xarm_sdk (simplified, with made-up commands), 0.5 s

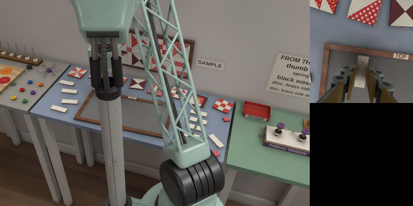R 486 472 65, 0 0 -100, 6 -100 0, 24. Base. Camera -488 -31 972, 72 20 -67, 30 -95 3
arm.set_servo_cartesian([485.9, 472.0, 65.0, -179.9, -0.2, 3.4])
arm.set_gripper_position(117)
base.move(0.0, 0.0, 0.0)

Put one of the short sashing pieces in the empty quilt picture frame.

arm.set_servo_cartesian([485.7, 472.6, 38.1, -179.8, -0.2, 3.4])
arm.set_gripper_position(96)
